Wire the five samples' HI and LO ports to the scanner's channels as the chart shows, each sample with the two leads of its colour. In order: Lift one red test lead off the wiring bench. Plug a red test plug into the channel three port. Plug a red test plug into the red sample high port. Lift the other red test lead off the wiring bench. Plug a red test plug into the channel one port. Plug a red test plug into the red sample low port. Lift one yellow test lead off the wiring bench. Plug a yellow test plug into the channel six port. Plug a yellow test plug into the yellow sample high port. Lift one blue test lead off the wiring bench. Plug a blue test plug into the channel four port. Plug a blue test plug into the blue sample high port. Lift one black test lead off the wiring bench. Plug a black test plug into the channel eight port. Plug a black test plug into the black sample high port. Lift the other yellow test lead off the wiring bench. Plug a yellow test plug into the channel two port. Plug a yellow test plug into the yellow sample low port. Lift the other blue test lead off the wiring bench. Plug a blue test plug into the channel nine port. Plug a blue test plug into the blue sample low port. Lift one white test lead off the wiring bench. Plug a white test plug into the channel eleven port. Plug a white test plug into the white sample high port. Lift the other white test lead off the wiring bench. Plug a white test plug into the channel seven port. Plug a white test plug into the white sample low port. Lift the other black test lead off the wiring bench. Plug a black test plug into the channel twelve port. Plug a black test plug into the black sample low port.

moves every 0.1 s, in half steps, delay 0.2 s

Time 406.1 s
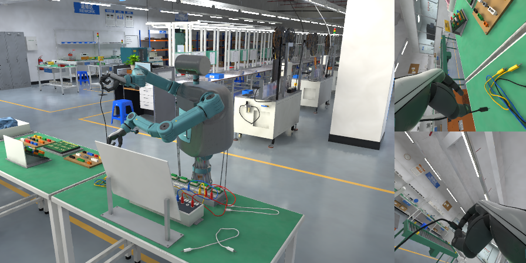C517 R365572677426557466448418476001t518535607i519556608m506545563e401562772 L373665679495582443600500491014t515474624i515433625m506457574e455628657

hold
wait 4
L494522487500490498500e493496509
L485546474498478496500e485486520
L480564463499470494500e478476536
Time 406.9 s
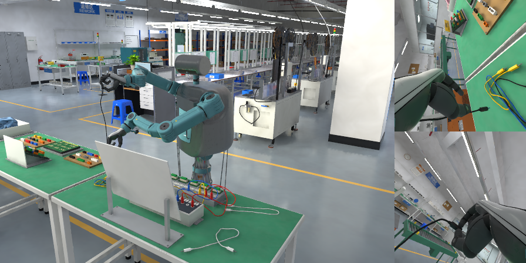C517 R365572677426557466448418476001t518535607i519556608m506545563e401562772 L373665679495582443600500491014t515474624i515433625m506457574e455628657

L479572459499468494500e476474549
L484570452500470496500e484488552
L490564446500478496500e492504545
L500550452500488498500
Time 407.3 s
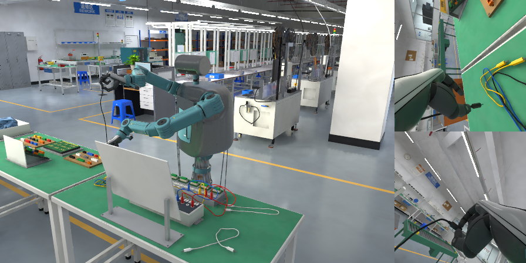C517 R365572677426557466448418476001t518535607i519556608m506545563e401562772 L370675674507581442600496507014t515474624i515433625m506457574e451624664

L505534460
L505518476
L503508492
hold
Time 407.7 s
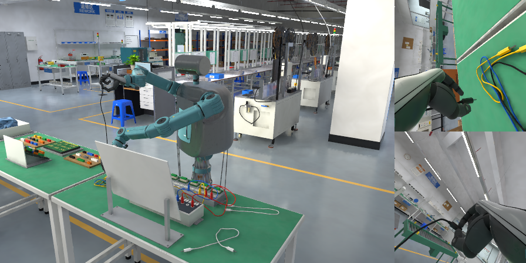C517 R365572677426558466448418476001t518535607i519556608m506545563e401562772 L370688663517581444597494521014t515474624i515433625m506457574e451626669

hold
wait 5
L500498500t500494500i500504500
L500498500502500500500
Li500504500
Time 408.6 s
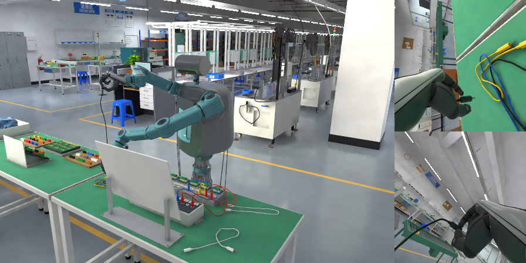C517 R365572677426557466448418476001t518535607i519556608m506545563e401562772 L370689662517581444598494521014t515474624i515433625m506457574e451626668

Lt500495500i500505500
Lt500496500i500505500
Lt500496500i500505500
Lt500495500i500505500
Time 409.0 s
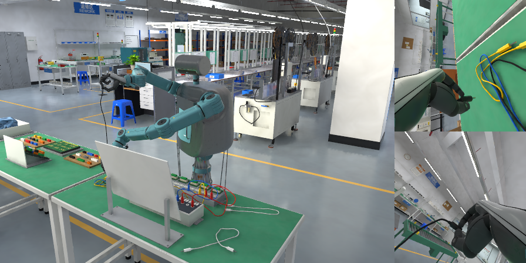C517 R365572677426557466448418476001t518535607i519556608m506545563e401562772 L370688662517582445598494521007t515468624i516437625m506457574e451626667

Lt500496499i500504499
Lt501487495i502513495m500500498
Lt502478490i504522490m500500497
Lt503475489i505524489
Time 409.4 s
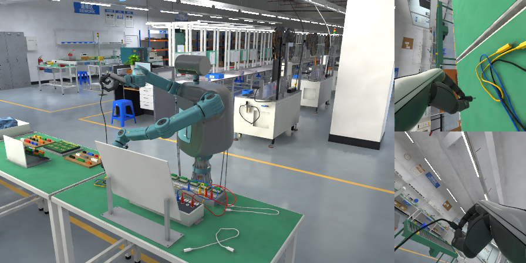C517 R365572677426557466448418476001t518535607i519556608m506545563e401562772 L370688662517582445598494521001t515465625i516441626m506457574e451626667

Lt503475489i504524489m500500497
Lt504476490m500500497
Lm500500497
Lm500500497
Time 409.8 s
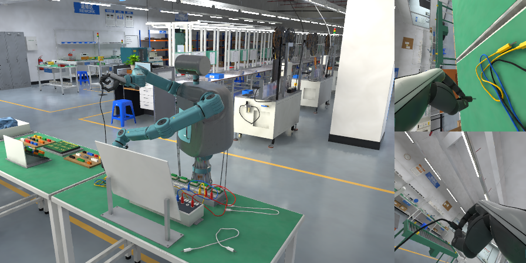C517 R365572677426557466448418476001t518535607i519556608m506545563e401562772 L370688662517582445598494521000t514463624i516443625m506457571e451626667

hold
Lm500500497
hold
Lm500500497
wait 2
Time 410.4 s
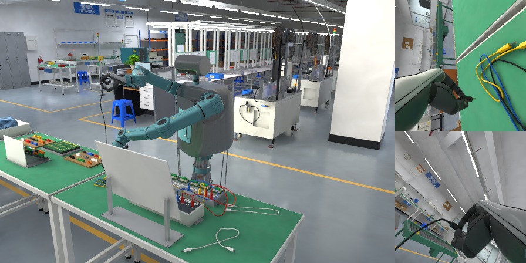C517 R365572677426557466448418476001t518535607i519556608m506545563e401562772 L370688662517582445598494521000t514463624i516443625m506456565e451626667

Lm500499498
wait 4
R502500502499500492500 L504470498
R504498502496500483500t502519488i504483488 L513442494500502502500
R509498505497500477500 L528430481500510504500
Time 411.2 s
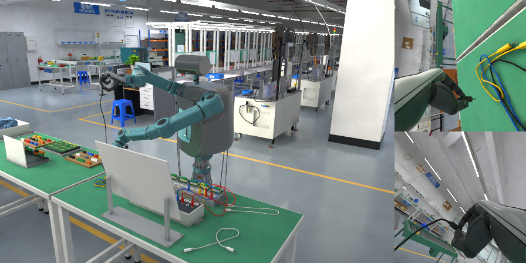C517 R365572677426558466447418476001t518535607i519556608m506545563e401562772 L370688662517582445598494521000t514463624i516443625m506455562e451626667

R515498508497502475500 L548434474499516506500e536488388
R519498512497502473500 L563436465501518506500
R524498515495502471500 L578444459501520506500t505476490
R526500515496500469500e503490510 L584452454501520506500
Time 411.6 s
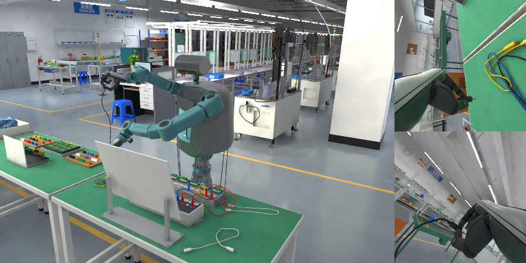C517 R367572678435567465436426478001t518535607i519556608m506545563e401562773 L375675659510582444599498514000t514463624i516443625m506455562e455624650

R526500515496500469500e505488511 L588458452499520508500
R525498513498502469500 L589462450499522508500
R519498512498502469500 L588466452501524508500
R511498507497502475500 L569476462501522508500
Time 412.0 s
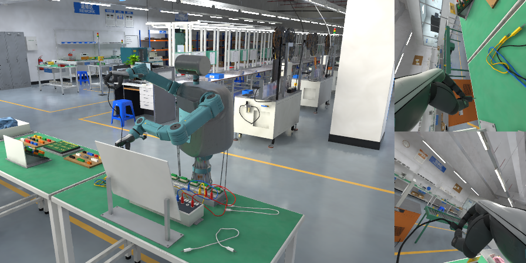C517 R373572681452579463420443480001t518535607i519556608m506545563e402560776 L394663649494582443600505497000t515463624i516443625m506455562e471622627

R505500505496500481500 L543488477501520506500
R500500502497500488500 L517494490502512504500
L504498497500504500500e511490493
Le498492498
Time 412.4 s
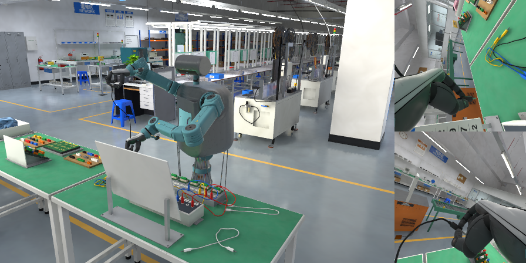C517 R376572683464585461412455482000t518535607i519556608m506545563e402560776 L405659642482582445598511483000t515463624i516443625m506455562e490619613

hold
hold
hold
hold
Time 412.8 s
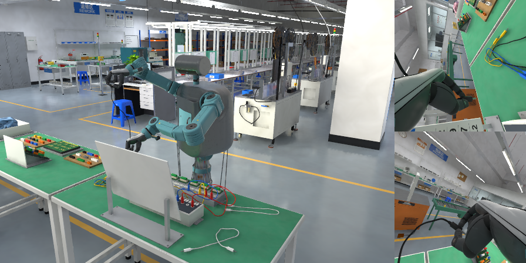C517 R376572683467586461411458482000t518535607i519556608m506545563e402560776 L406659642481582446598511481000t515463624i516443625m506455562e491618612

hold
B499499502
B497496510
B494490523
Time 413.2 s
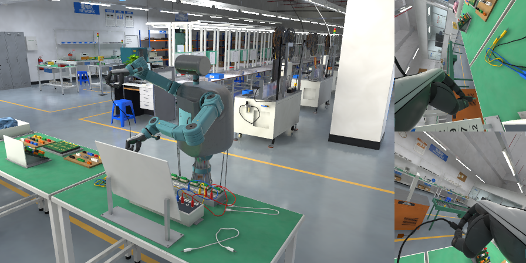C517 R376572683467586461411457482000t518535607i519556608m506545563e402560776 L406659642481582446598511481000t515463624i516443625m506455562e491618612

B490483538
B486478551
B484473560
B482470567
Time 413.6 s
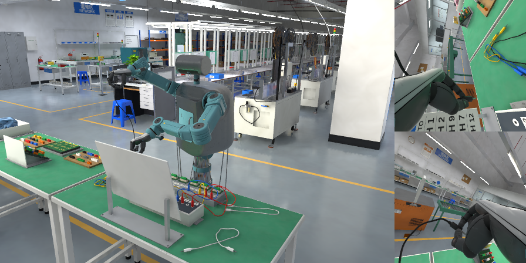C517 R380572679469586459413458476000t518535607i519556608m506545563e400560774 L413659640484582445599511488000t515463624i516443625m506455562e500618616

B482468571
Lt505475489 B482468572
B482469569
B483472564
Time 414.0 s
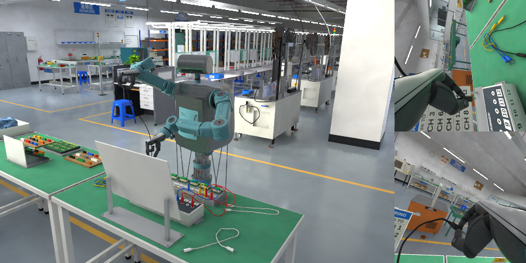C517 R398572670479586453420457457000t518535607i519556608m506545563e396560768 L438659639497582443599511510000t515463624i516443625m506455562e525618633

B486476555
B489481544
B492487531
B496493516
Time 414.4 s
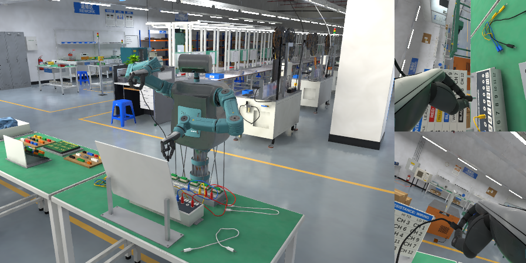C517 R413572665488586450429457443000t518535607i519556608m506545563e393560760 L458659642508582443595511528000t516463624i516443625m506455562e546618653

hold
hold
hold
hold
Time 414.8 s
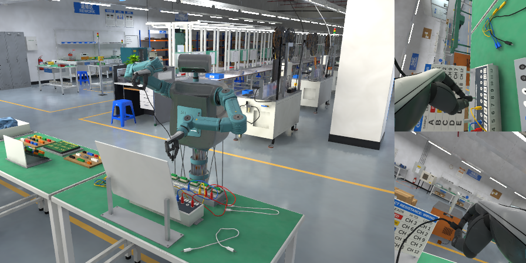C517 R416572664490586450432457440000t518535607i519556608m506545563e392560758 L463659643510582443594511533000t516463624i516443625m506455562e552618660

L500500502
hold
hold
hold
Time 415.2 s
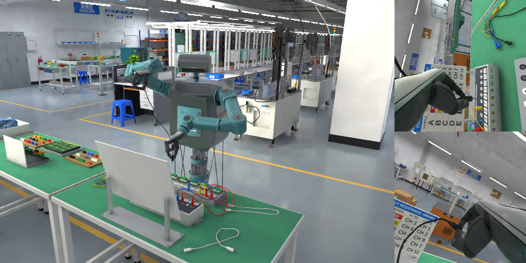C517 R416572664490586450432457440000t518535607i519556608m506545563e392560758 L463659643510582443594511532000t516463624i516443625m506455562e551618660

hold
hold
hold
R498504498503500490500 L485500472
R497512494508500481500 L469504442
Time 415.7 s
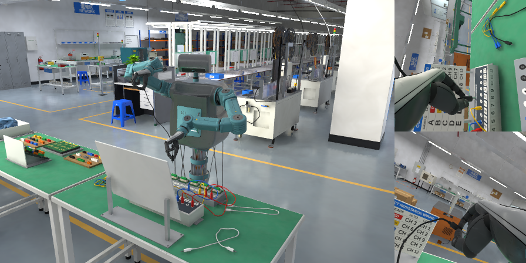C517 R416572664490586450432457440000t518535607i519556608m506545563e392560758 L463659643510582443594511533000t516463624i516443625m506455562e551618660

R490530485511502473500 L454510418
R487548478512502469500 L451522409
R485564472512500469500 L453538410e454506500
R484576466512500469500 L460556419e453512504
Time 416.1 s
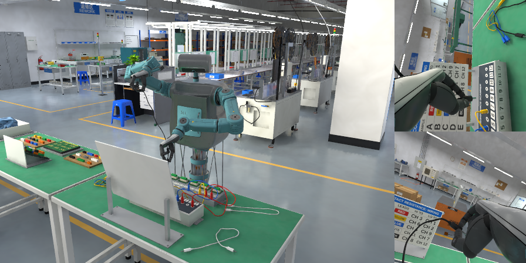C517 R416577662503589455426472439000t518535607i519556608m506545563e392562757 L456660630511582444594510533000t516463624i516443625m506455562e547618659

R482584464512502467500 L472578434e458526511
R483586462512502467500 L484592450e464538518
R484584464512500467500 L492584469e474536517
R484578466512500467500 L498564484e482528514
